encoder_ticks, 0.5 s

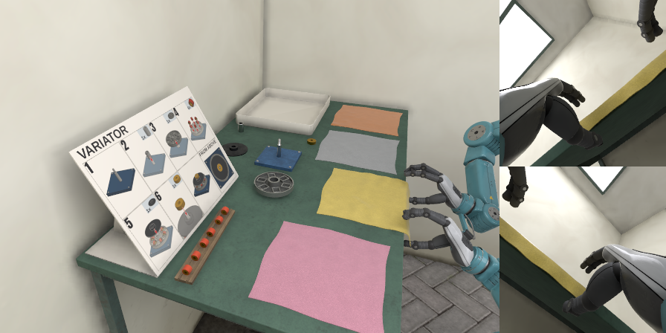R joints 66 30 -114 108 -73 -105 110, 521 -102 1, 98 3 -20, 20 0 98, 72, tips 15 3 125, 21 90 125, 4 90 125. L joints 46 31 -90 107 -86 -91 103, 513 98 1, 98 3 -19, -19 -1 -98, 72, tips 15 -4 125, 21 -90 125, 4 -91 126. Torso joints 159. Base. Camera 598 860 565, 35 -79 -50, -92 -40 0
2800,2389,755,3273,1220,855,3300,72,15,3,125,21,90,125,4,90,125,2572,2397,1021,3263,1072,1012,3222,72,15,-4,125,21,-90,125,4,-91,126,159,0,0,2048

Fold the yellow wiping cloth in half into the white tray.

2796,2394,771,3274,1215,869,3298,67,15,7,125,21,85,125,4,85,125,2576,2396,1023,3259,1075,1015,3225,66,15,-8,125,21,-84,125,4,-86,126,158,0,0,2048
